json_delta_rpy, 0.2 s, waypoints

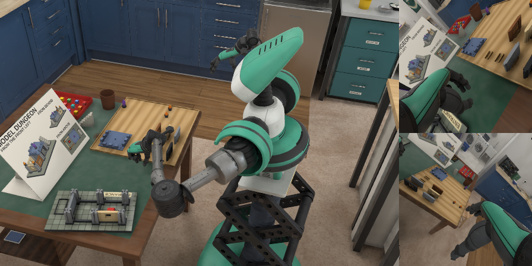R 336 -341 316, 1 0 -100, 98 20 1, 96, tips 15 -12 123, 21 106 124, 4 106 125, -13 107 122, -28 104 102. L 495 166 101, 1 1 -100, -97 25 0, 21, tips 15 -29 124, 24 -64 126, 6 -65 125, -10 -40 66, -22 -39 60. Base. Camera -203 1206 1255, 30 -72 -62, -91 -42 4

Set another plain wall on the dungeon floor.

{"right": {"position": {"x": -0.1, "y": -0.1, "z": 0.0}, "rotation": {"roll": 0.1, "pitch": 0.0, "yaw": 0.0}, "thumb": {"thumb_x": 0.0, "thumb_y": 0.1, "thumb_z": 0.0}, "index": {"index_x": 0.0, "index_y": -0.1, "index_z": 0.0}, "ring": {"ring_x": 0.0, "ring_y": -0.1, "ring_z": 0.0}}, "left": {"position": {"x": 2.7, "y": -57.9, "z": -5.4}, "rotation": {"roll": 0.1, "pitch": 0.0, "yaw": 9.5}, "grip": 0.22, "thumb": {"thumb_x": 0.1, "thumb_y": -0.3, "thumb_z": 0.1}, "index": {"index_x": 0.0, "index_y": 0.4, "index_z": 0.0}, "middle": {"middle_x": 0.0, "middle_y": 0.6, "middle_z": 0.0}, "ring": {"ring_x": 0.0, "ring_y": 0.1, "ring_z": -0.9}, "little": {"little_x": 0.2, "little_y": 0.1, "little_z": 0.0}}, "base": {"forward": -0.2, "left": 0.0, "turn_left": 0.0}}
